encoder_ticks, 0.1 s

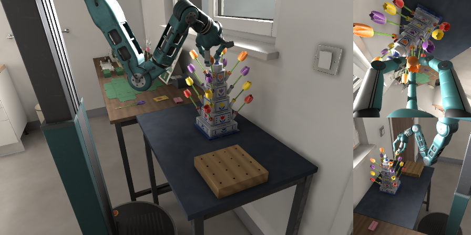R joints 25 15 132 41 -96 -168, 466 -13 386, 23 51 -83, -97 7 -22, 33, tips 0 -25 153, 22 12 152, -21 12 153. Torso joints 845. Base. Camera 138 -882 608, 18 87 -46, 97 -23 -7
2338,2220,3555,2518,954,137,33,0,-25,153,22,12,152,-21,12,153,845,0,0,2048

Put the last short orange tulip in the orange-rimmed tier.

2363,2251,3566,2543,918,155,55,0,-37,152,32,19,153,-32,19,152,845,0,0,2048
